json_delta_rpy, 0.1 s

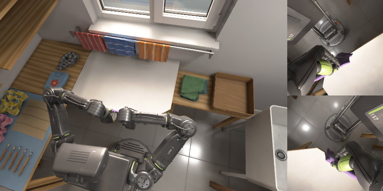R 330 -85 1024, 66 1 -75, -75 1 -66, 0, tips 13 37 125, 20 51 126, 3 49 125, -13 47 122, -28 49 109. L 325 78 1052, 67 0 -75, 75 0 67, 0, tips 13 -41 124, 22 -49 125, 2 -48 126, -13 -47 122, -28 -49 109. Base. Camera 148 -242 1887, 36 16 -92, 25 -97 -7

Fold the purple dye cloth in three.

{"right": {"position": {"x": -3.2, "y": 0.0, "z": -6.2}, "rotation": {"roll": 0.0, "pitch": 1.3, "yaw": 0.0}}, "left": {"position": {"x": -2.6, "y": -0.1, "z": -6.6}, "rotation": {"roll": 0.0, "pitch": 1.2, "yaw": 0.0}}}
